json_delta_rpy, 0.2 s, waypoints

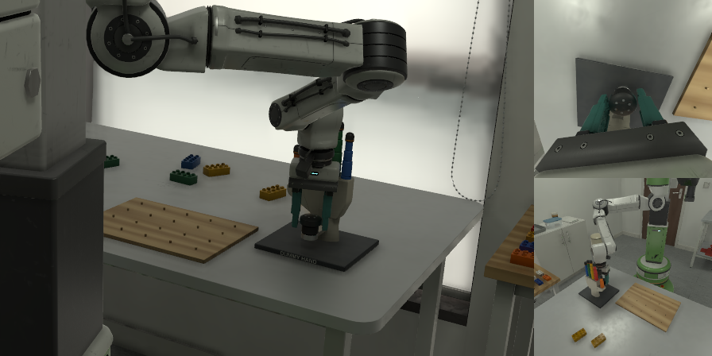R 756 -249 70, 0 0 -100, -2 100 0, 49. Base. Camera -857 -366 651, 95 12 -29, 15 -99 6

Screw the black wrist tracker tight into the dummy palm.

{"arm": {"position": {"x": 0.2, "y": 0.0, "z": 0.6}, "rotation": {"roll": -0.3, "pitch": 0.3, "yaw": 28.5}}, "base": {"forward": 0.1, "left": 0.1, "turn_left": 0.0}}
